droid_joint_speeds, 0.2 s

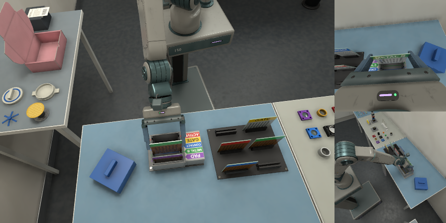R joints 45 34 26 106 138 3 20, 668 -237 168, 73 -9 -68, -13 -99 0, 101. Torso joints 551. Camera 889 -252 777, -48 7 -88, 23 97 -5

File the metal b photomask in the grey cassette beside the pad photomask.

[-0.15, 0.05, -0.21, 0.03, 0.04, 0.15, 0.00, 0.20, 0.000]
